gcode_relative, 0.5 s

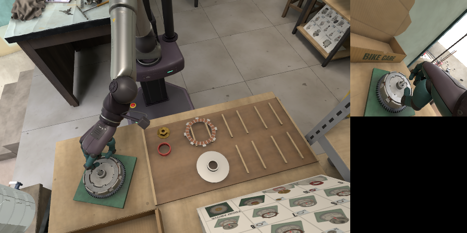R 628 -253 103, 17 -26 -95, 58 -75 31, 12, tips 18 28 106, 17 66 108, 6 43 74, -10 40 66, -21 39 60. Camera 911 -68 689, -53 11 -84, 29 95 -6

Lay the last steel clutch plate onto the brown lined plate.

G91 G1 X12.7 Y-18.6 Z-0.4 A10.6 B8.1 C13.6 S12.0
